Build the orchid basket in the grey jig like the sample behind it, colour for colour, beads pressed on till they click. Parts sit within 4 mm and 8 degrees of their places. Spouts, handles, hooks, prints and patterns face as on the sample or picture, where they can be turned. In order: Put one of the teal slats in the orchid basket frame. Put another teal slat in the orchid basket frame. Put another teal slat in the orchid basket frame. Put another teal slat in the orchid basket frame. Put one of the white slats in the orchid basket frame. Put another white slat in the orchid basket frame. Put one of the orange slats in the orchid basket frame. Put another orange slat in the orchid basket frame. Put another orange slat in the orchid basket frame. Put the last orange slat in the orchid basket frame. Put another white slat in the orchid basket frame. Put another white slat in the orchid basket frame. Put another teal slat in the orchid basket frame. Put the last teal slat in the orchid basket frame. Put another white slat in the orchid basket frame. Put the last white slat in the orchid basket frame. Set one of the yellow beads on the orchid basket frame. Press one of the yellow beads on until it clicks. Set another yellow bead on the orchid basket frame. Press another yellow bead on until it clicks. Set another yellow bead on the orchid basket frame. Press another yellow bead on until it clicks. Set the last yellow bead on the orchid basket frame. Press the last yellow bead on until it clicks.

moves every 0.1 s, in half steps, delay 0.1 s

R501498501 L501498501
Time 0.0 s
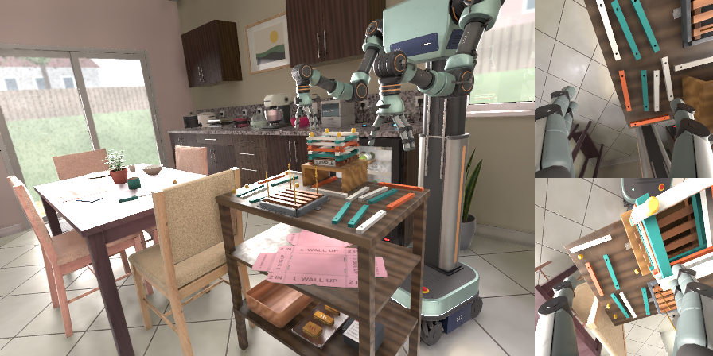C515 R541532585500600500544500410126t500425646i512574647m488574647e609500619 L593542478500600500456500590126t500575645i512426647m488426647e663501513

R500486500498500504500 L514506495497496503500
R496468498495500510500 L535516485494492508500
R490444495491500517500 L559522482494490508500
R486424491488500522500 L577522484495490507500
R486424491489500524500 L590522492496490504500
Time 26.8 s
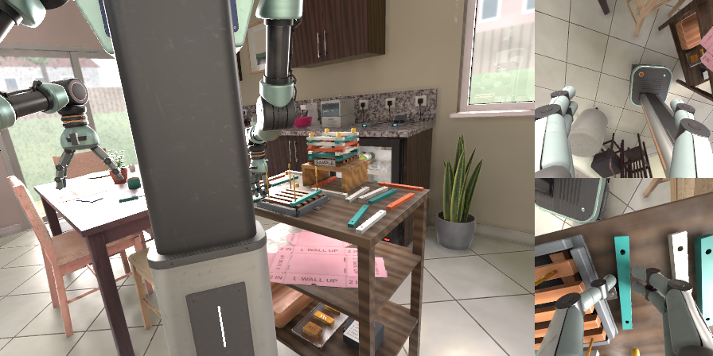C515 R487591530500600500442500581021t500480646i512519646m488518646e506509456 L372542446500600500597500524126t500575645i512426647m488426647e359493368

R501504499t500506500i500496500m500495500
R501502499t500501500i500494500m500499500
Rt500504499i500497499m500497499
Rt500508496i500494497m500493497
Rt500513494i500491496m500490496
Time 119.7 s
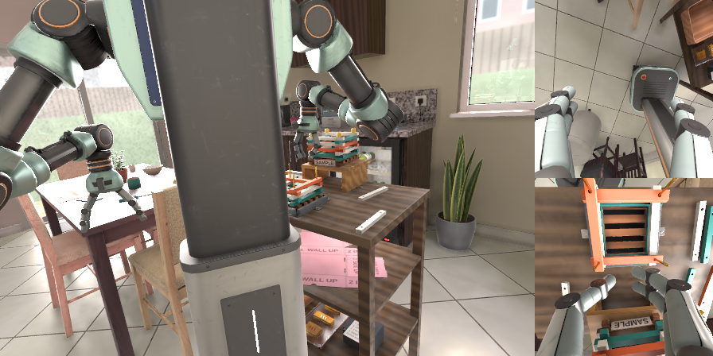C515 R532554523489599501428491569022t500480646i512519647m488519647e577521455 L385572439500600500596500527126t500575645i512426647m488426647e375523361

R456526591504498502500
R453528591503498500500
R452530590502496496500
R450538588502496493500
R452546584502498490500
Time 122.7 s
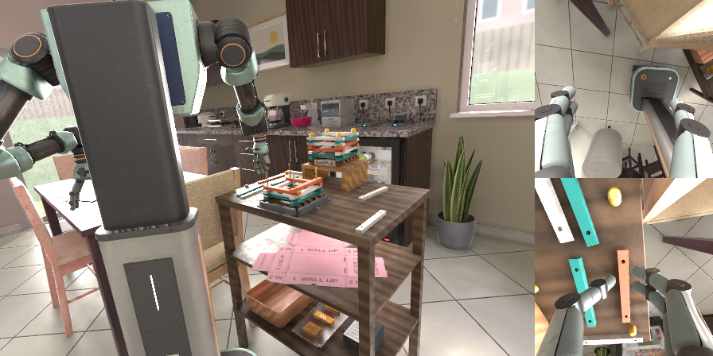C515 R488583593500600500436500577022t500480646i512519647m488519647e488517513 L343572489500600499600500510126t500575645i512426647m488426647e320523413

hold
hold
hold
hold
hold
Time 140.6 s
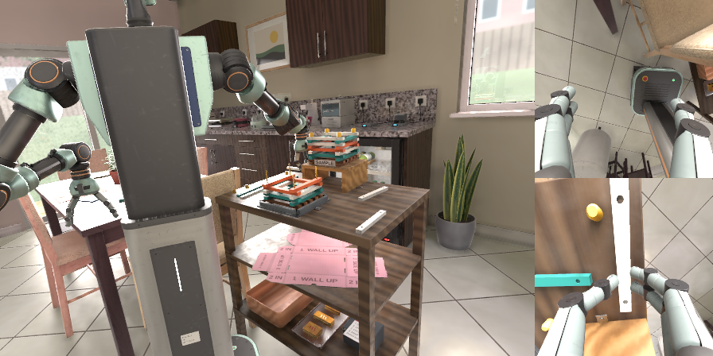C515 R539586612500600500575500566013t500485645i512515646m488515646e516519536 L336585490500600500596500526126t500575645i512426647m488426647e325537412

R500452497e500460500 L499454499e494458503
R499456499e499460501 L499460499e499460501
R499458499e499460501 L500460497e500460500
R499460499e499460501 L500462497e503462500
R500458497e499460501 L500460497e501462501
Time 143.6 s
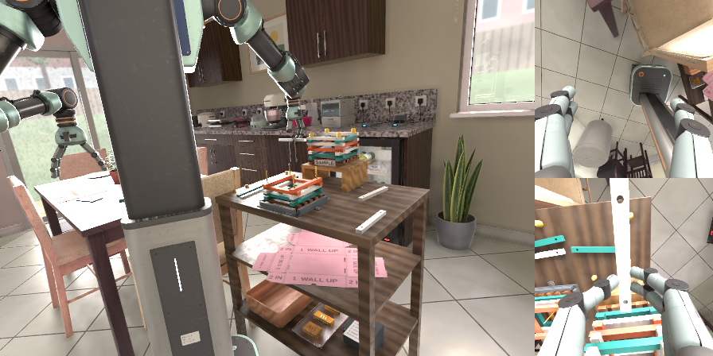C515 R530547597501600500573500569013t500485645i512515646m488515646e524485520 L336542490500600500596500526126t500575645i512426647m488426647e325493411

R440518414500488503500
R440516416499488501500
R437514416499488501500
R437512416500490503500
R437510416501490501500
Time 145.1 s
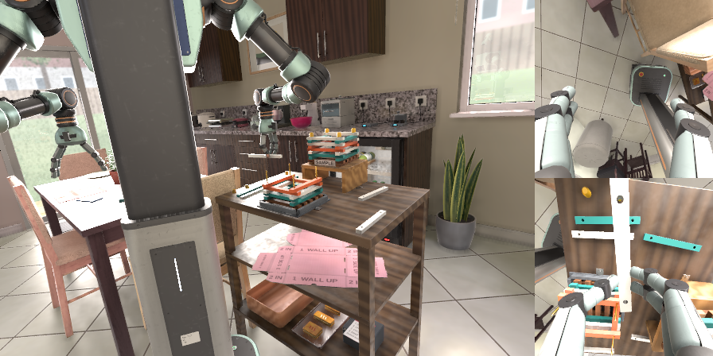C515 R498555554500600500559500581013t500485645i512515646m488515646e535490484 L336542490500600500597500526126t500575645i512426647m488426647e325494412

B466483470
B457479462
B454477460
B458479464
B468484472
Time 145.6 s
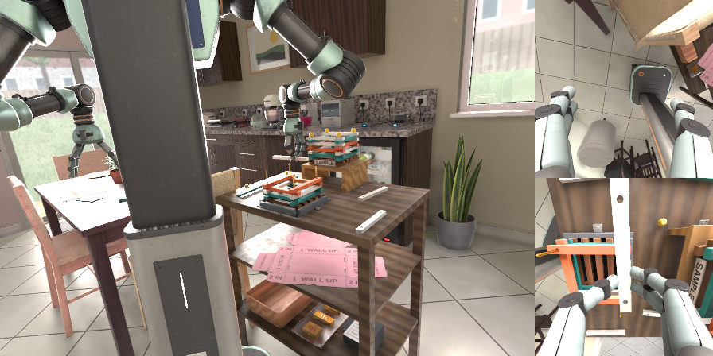C515 R527555525500600500568500573013t500485645i512515646m488515646e552489456 L358542482500600500599500514126t500575645i512426647m488426647e334493407

B482492484
hold
hold
hold
hold
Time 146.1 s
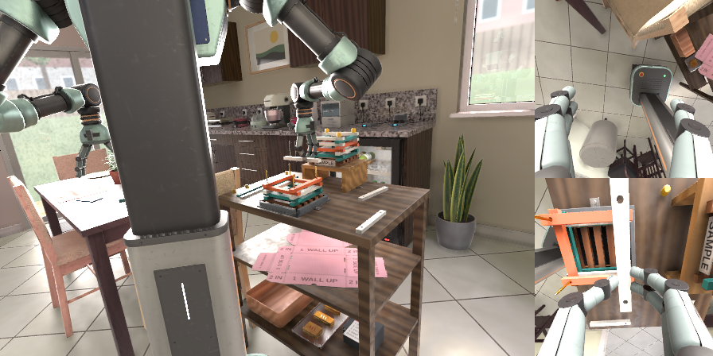C515 R532555518500600500571500570013t500485645i512515646m488515646e557490442 L362543481500600500599500510126t500575645i512426647m488426647e339493405

hold
hold
hold
hold
hold
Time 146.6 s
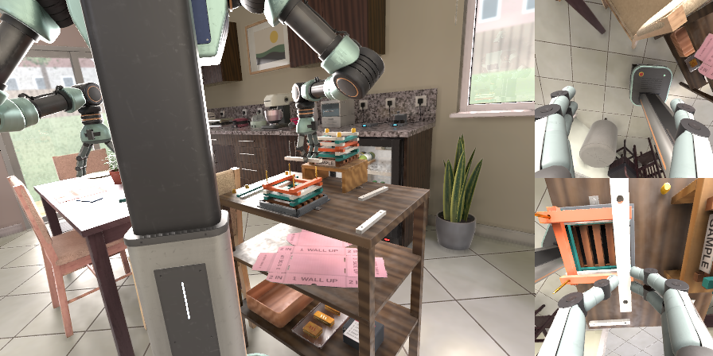C515 R534555517500600500571500570013t500485645i512515646m488515646e558490442 L363542480500600500599500510126t500575645i512426647m488426647e339493405

hold
R499508499499498499500
R497514497
R497510497
R499502499
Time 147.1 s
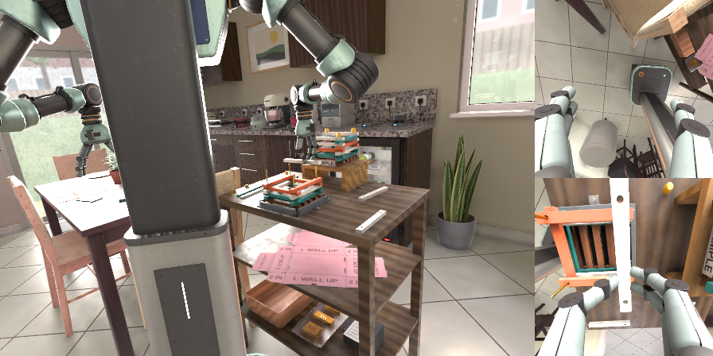C515 R533557517500600499570500571013t500485645i512515646m488515646e555492442 L363542480500600500599500510126t500575645i512426647m488426647e339494405

hold
hold
R499500499
R502504496
R502506496
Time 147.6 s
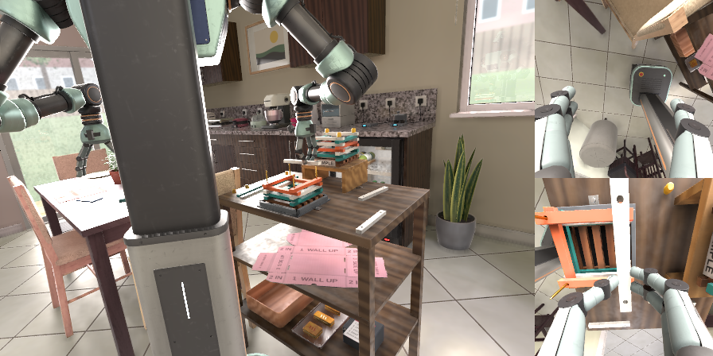C515 R533557517500600499570500571013t500485645i512515646m488515646e555493441 L363542480500600500599500510126t500575645i512426647m488426647e339494405

R502508496500498500500
R500508497
R501508499
R500506500
hold
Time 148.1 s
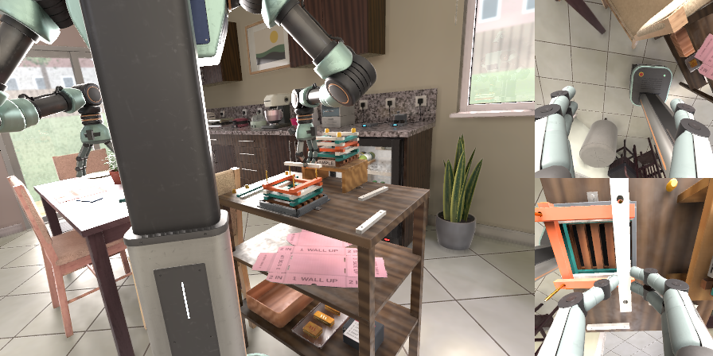C515 R533560517500600499570500572013t500485645i512515646m488515646e554494441 L363542480500600500599500510126t500575645i512426647m488426647e339493405

R499500499
hold
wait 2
R500522497t500509497i500490496
R500544497500502500500
R500544497
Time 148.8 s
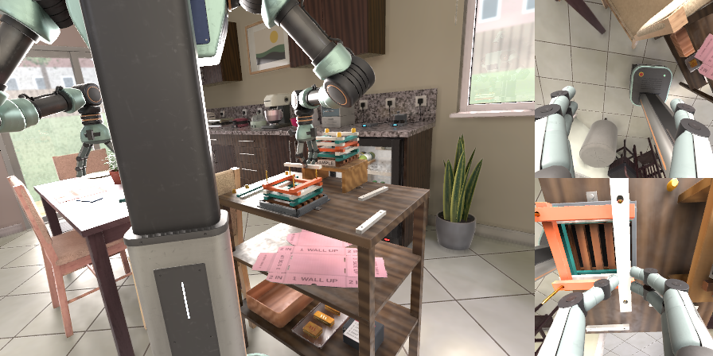C515 R533562517500600499570500572013t500485645i512515646m488515646e552495441 L363542480500600500599500510126t500575645i512426647m488426647e339493405

R501530499t500507497i500493498m500494498
R500518497t500503499i500498499m500498499
R500510497t500499500i500501500m500501500
Rt500498500i500502500m500502500
Rt500497500i500503500m500503500
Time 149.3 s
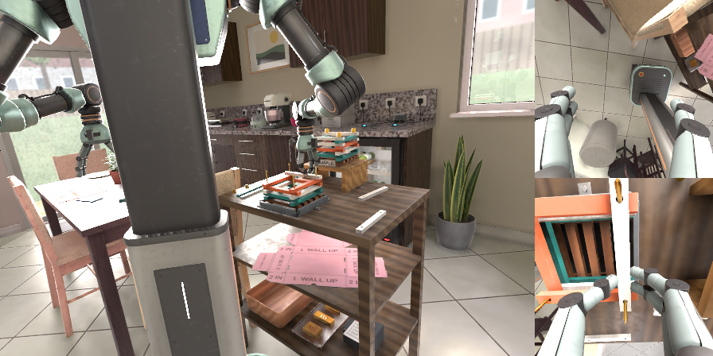C515 R533570517500600499570500571015t500484645i512516646m488516646e547499440 L363542480500600500599500510126t500575645i512426647m488426647e339493405

Rt500497500i500504500m500504500
Rt500496500i500503500m500503500
Ri500502500
Ri500502500m500502500
Rt500499500
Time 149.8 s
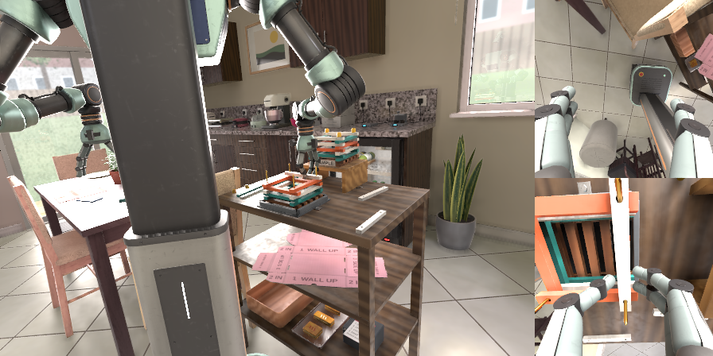C515 R533571517500600499570500571025t500479645i512520646m488520646e546499440 L363542480500600500599500510126t500575645i512426647m488426647e339494405

R501498499t500499500m500501501
hold
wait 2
R500476497
R500454497
R500450497500492500500
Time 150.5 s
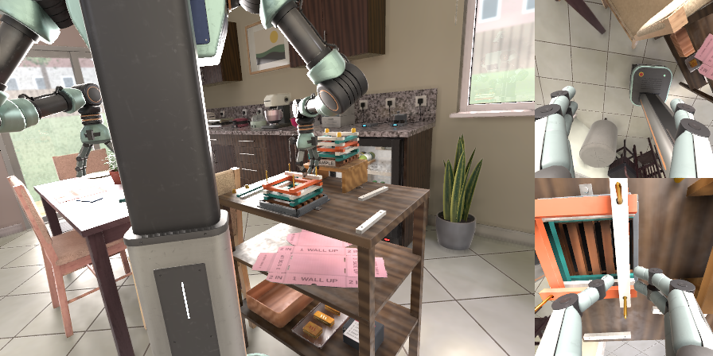C515 R533567516501600499570500571027t500477645i512521646m488521647e548498440 L363542480500600500599500510126t500575645i512426647m488426647e339494405

R503452497500484500500t500503500i500497501m500497500
R510446496500476500500t500503499i500499500m500497499
R519444491500468500500t500502500i500498500m500498500
R536466481500464500500t500503499i500498499m500497499
R555496474499460501500t500506498i500495498m500494498
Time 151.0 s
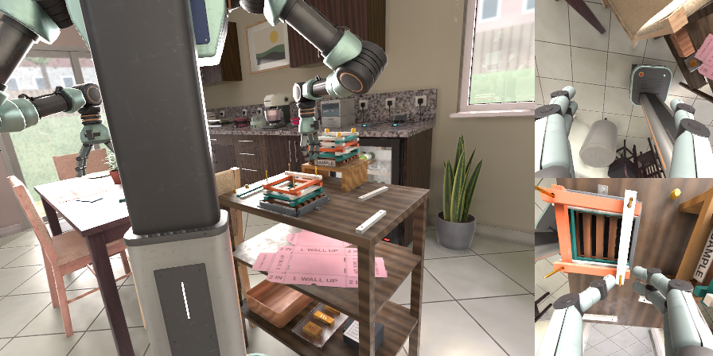C515 R537553515501600500554500584022t500480645i512520646m488519647e561487441 L363542480500600500599500510126t500575645i512426647m488426647e339494405

R571522476500456503500t500501500i500499500m500499500
R582536483501452501500t500498501m500502501
R587538489500452500500
R587532497500452500500i500501501
R591530502500450500500
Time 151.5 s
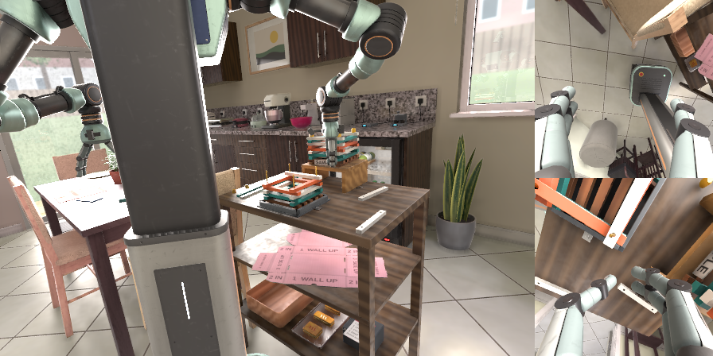C515 R558561511500600499514501599020t500481645i512518646m488518647e574467442 L363542480500600500599500510126t500575645i512426647m488426647e339493405

R590528504500450500500
R589528506500450500500
R590530507501450499500
R586536508501450499500
R573540506501452499500
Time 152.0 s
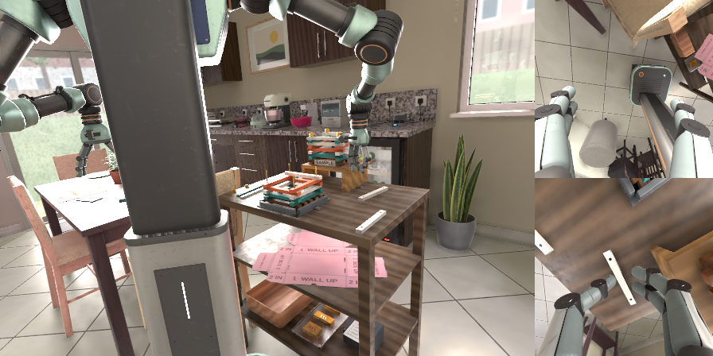C515 R583570513500600500468500595021t500481645i512519647m488518647e572470444 L363542480500600500599500510126t500575645i512426647m488426647e339493405

R555544504501460499500
R537544505501468499500
R520540501499478499500
R508532500499486499500
R501516499
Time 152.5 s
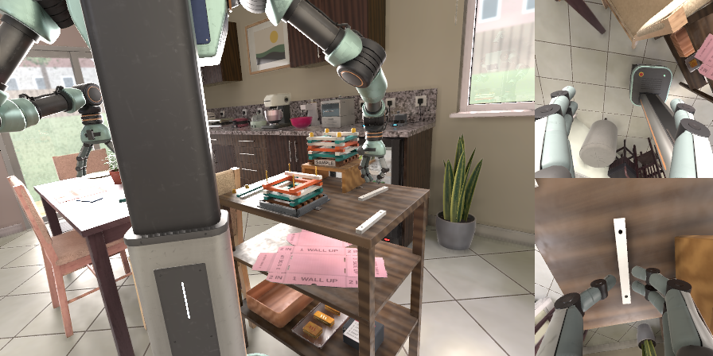C515 R594582514499600499442500581021t500481645i512519647m488518647e564483452 L363542480500600500599500510126t500575645i512426647m488426647e339493405

R500502497501498499500
R500498497
hold
R499500499
R497514500
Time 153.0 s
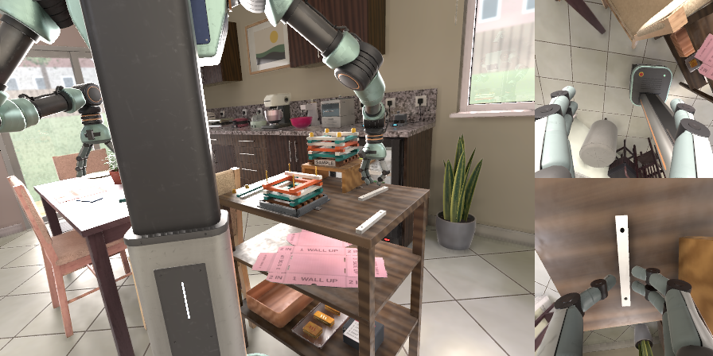C515 R595583514500600500440500580021t500481645i512519647m488518647e562485453 L363542480500600500599500510126t500575645i512426647m488426647e339494405

R497528500
R499532499
R499528499
R499522499
R499516499t500504500i500495500m500496500
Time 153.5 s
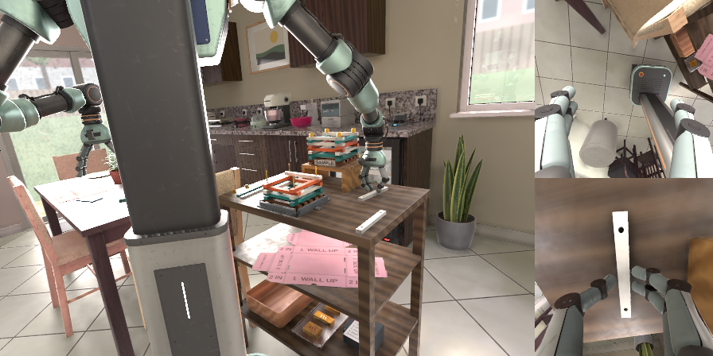C515 R594591514500600500440500580021t500481645i512519647m488518647e558489458 L363542480500600500599500510126t500575645i512426647m488426647e339493405

R499510499m500495500
R499506499t500504500i500494500m500495500
Rt500500501i500499500m500499500
Rt500504498i500496498m500497498
Rt500510496i500494497m500494497
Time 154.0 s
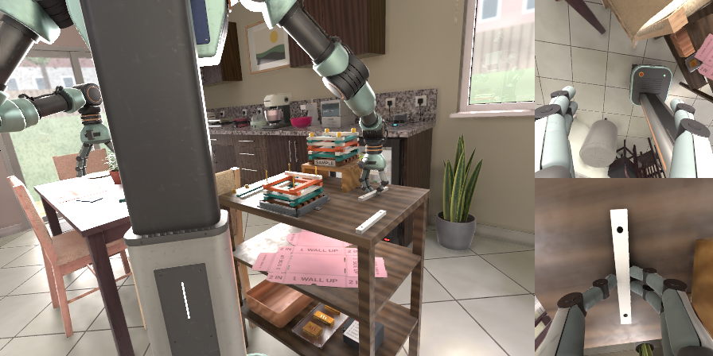C515 R594593514500600500440500580016t500482646i512515647m488515647e556490460 L363542480500600500599500510126t500575645i512426647m488426647e339493405

Rt500513495i500491497m500491497
R500494500i500492497
R499474499i500491497
R496452496m500491497
R478442488
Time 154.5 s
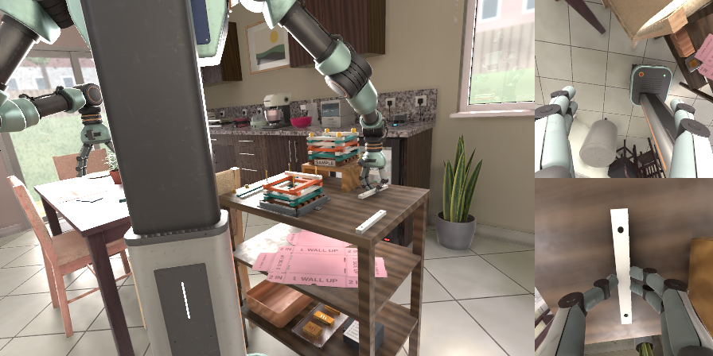C515 R594589514500600500440500580013t500484645i512515647m488515647e557489458 L363542480500600500599500510126t500575645i512426647m488426647e339494405

R457438480
R450448478500506500500
R453462481500514500500
R450468481501522501500
R440466476501530501500
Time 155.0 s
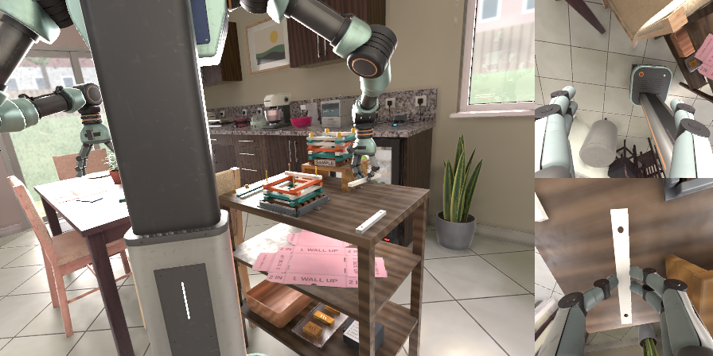C515 R583577510501600500446500584013t500484645i512515647m488515647e568478444 L363542480500600500599500510126t500575645i512426647m488426647e339494405

R426462472499540501500
R415460472499546501500
R408460473501548501500
R405460476501548501500
R405460481499548501500
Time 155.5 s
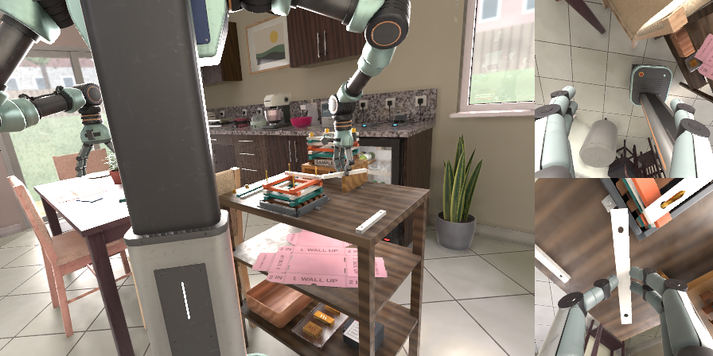C515 R561566502501600501482499598013t500484645i512515647m488515647e576461440 L363542480500600500599500510126t500575645i512426647m488426647e339494405

R404460487499548501500
R404460490501548501500
R403460491501548501500
R403462494499548501500
R401466498499548501500
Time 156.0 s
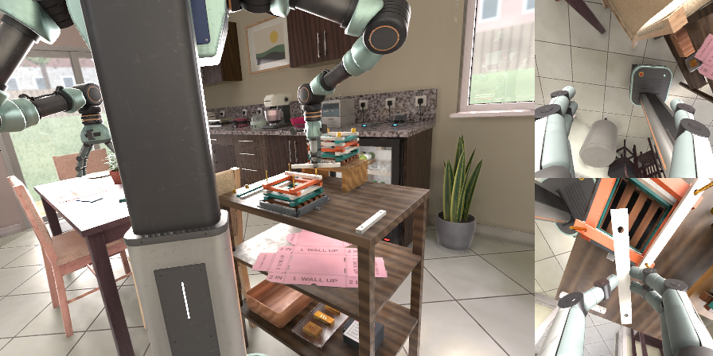C515 R535556499500600500526500596013t500484645i512515647m488515647e574465437 L363542480500600500599500510126t500575645i512426647m488426647e339494405

R408474500500544500500
R415482499500540500500
R421488499500536500500
R434504498500532500500
R443518497500528500500
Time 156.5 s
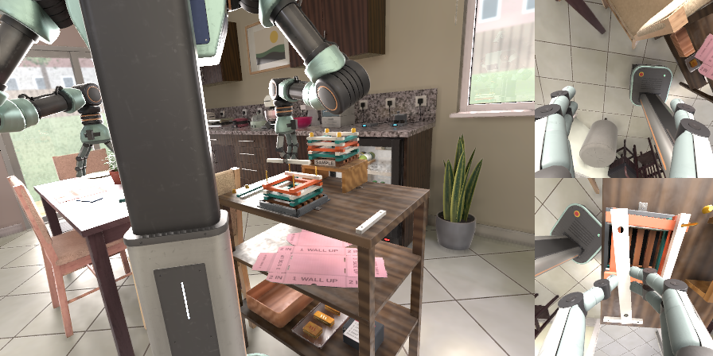C515 R512551500500600501561500579013t500484645i512515647m488515647e545497426 L363542480500600500599500510126t500575645i512426647m488426647e339494405

R465528497500518500500
R485528498500510500500
R499518499
R501506499500502500500
hold
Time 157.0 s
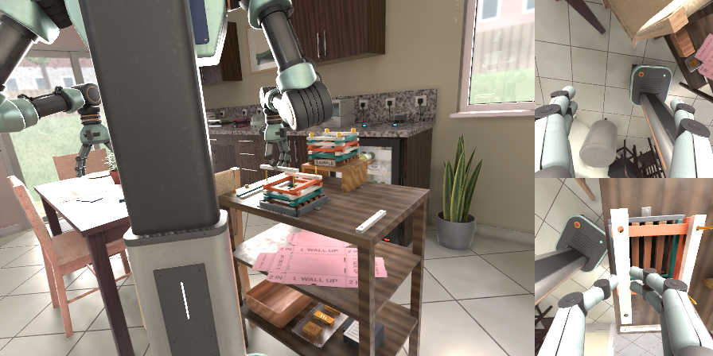C515 R505557499500600500570500571013t500484645i512515647m488515647e523506422 L363542480500600500599500510126t500575645i512426647m488426647e339494405

hold
hold
R501502499
R501504499499500499500
R503504497
R501504499
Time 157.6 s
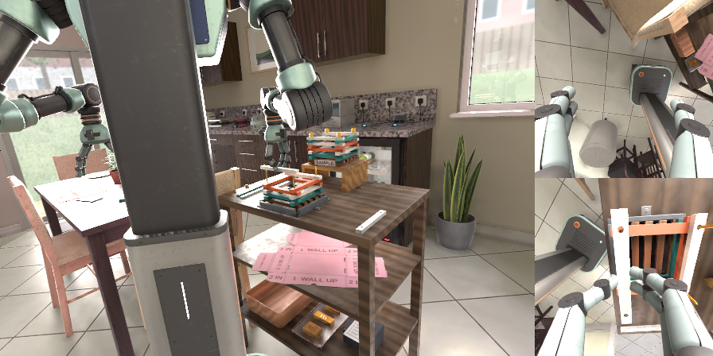C515 R505557499501600500571500571013t500484645i512515647m488515647e522506422 L363542480500600500599500510126t500575645i512426647m488426647e339493405

R501508499
R500510497
R500510497
R501508499
hold
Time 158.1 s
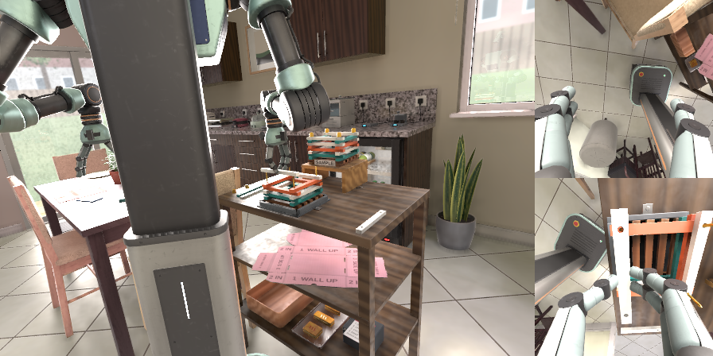C515 R505560499501600500571500571013t500484645i512515647m488515647e522506422 L363542480500600500599500510126t500575645i512426647m488426647e339493405

hold
hold
R499524499
R499546499
R499544499500502500500
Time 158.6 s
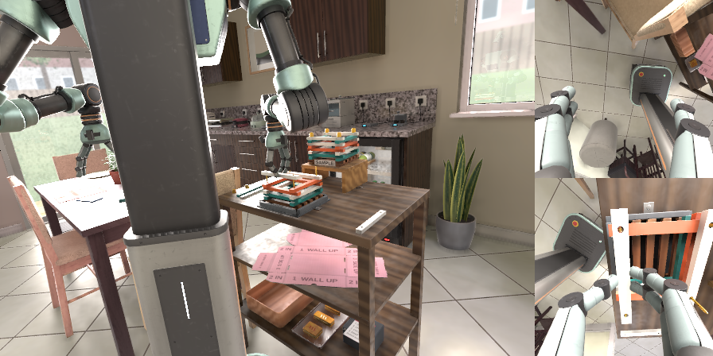C515 R505564499501600499571500571013t500484645i512515647m488515647e521507421 L363542480500600500599500510126t500575645i512426647m488426647e339493405

R501532499t500508497i500493498m500493498
R501520499500500500500t500503499i500498499m500498499
R500510500t500499500i500501500m500501500
Rt500498500i500502500m500502500
Rt500497500i500503500m500503500
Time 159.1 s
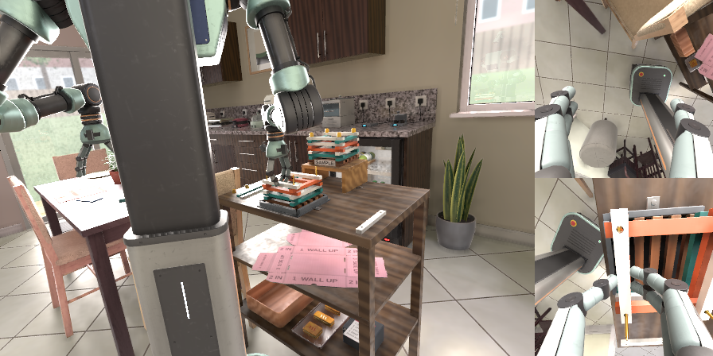C515 R505571499501600499571500570016t500483645i512516647m488516647e518507421 L363542480500600500599500510126t500575645i512426647m488426647e339493405

Rt500496500i500504500m500504500
Rt500496500i500505500m500505500
Rm500503500
R501496499t500498500i500502500
R501478499
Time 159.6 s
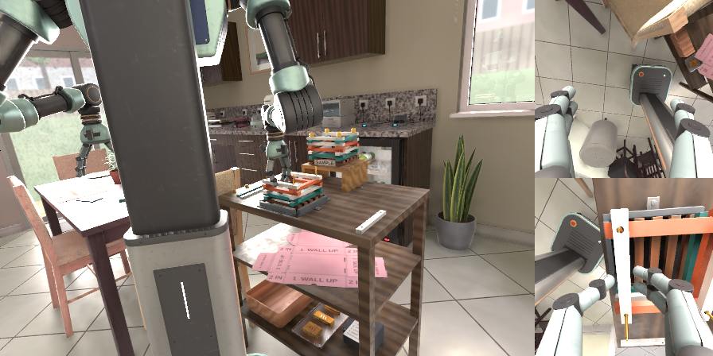C515 R505571499501600499571500570026t500478645i512521647m488521647e518507421 L363542480500600500599500510126t500575645i512426647m488426647e339494405

R501458499
R503450500500494500500
R506448503500486500500i500499500m500499500
R519446515500476500500t500504499i500497499m500497499
R532446533499470501500t500503500i500497500m500498500
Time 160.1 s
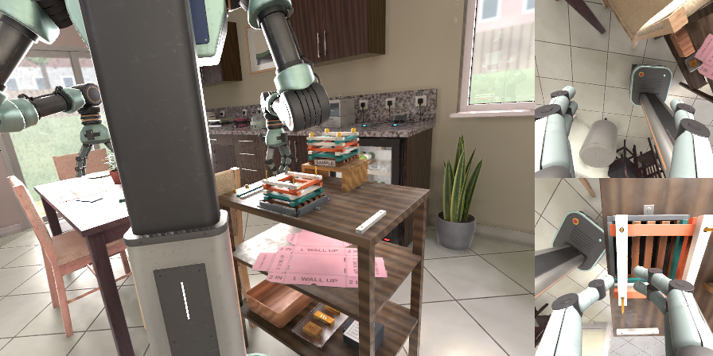C515 R506559500501600500566500575026t500477645i512521647m488521647e522506422 L363542480500600500599500510126t500575645i512426647m488426647e339494405

R541466552499466501500t500504499i500497499m500497499
R541490566500466500500t500499500i500501500m500501500
R530506562500472500500t500500501i500500501m500500501
R515510543500480500500t500499501i500500501m500500501
R505506523500488500500
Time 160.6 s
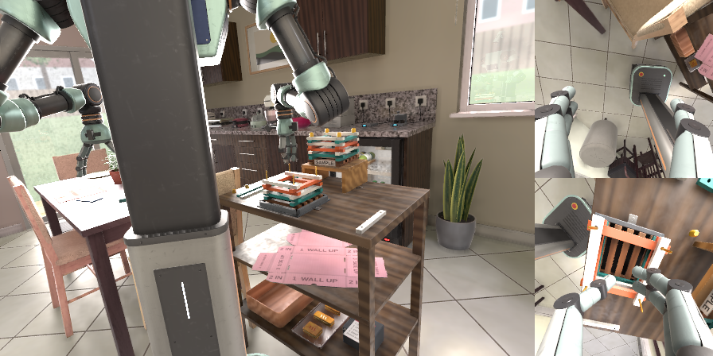C515 R515554514501600499542500591022t500480645i512519647m488519647e536505437 L363542480500600500599500510126t500575645i512426647m488426647e339493405

hold
hold
hold
hold
hold
